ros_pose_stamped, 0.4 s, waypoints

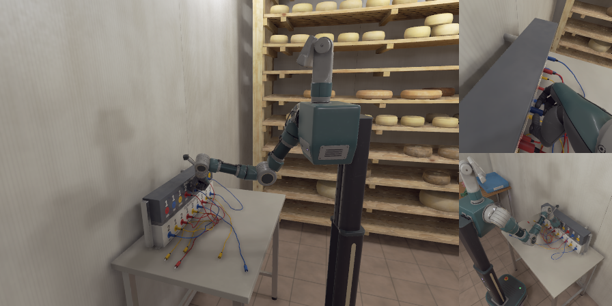R 600 -303 155, 47 4 -88, -36 -90 -24, 4, tips 15 34 105, 18 61 109, 6 45 63, -10 43 56, -22 42 51. Base. Camera 411 1027 733, -1 -96 -27, -100 1 -2
pose: {position: {x: 0.5999, y: -0.3034, z: 0.1548}, orientation: {x: -0.946, y: 0.211, z: -0.234, w: 0.074}}
gripper: {position: 0.0035}
thumb: {thumb_x: 0.0148, thumb_y: 0.0345, thumb_z: 0.1050}
index: {index_x: 0.0178, index_y: 0.0615, index_z: 0.1087}
middle: {middle_x: 0.0063, middle_y: 0.0446, middle_z: 0.0633}
ring: {ring_x: -0.0098, ring_y: 0.0432, ring_z: 0.0562}
little: {little_x: -0.0221, little_y: 0.0416, little_z: 0.0506}
base: {forward: 0.0000, left: 0.0000, turn_left: 0.000}

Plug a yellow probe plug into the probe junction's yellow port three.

pose: {position: {x: 0.5991, y: -0.3036, z: 0.1547}, orientation: {x: -0.946, y: 0.211, z: -0.234, w: 0.073}}
gripper: {position: 0.0085}
thumb: {thumb_x: 0.0169, thumb_y: 0.0298, thumb_z: 0.1059}
index: {index_x: 0.0175, index_y: 0.0649, index_z: 0.1076}
middle: {middle_x: 0.0063, middle_y: 0.0445, middle_z: 0.0696}
ring: {ring_x: -0.0098, ring_y: 0.0410, ring_z: 0.0619}
little: {little_x: -0.0216, little_y: 0.0400, little_z: 0.0553}
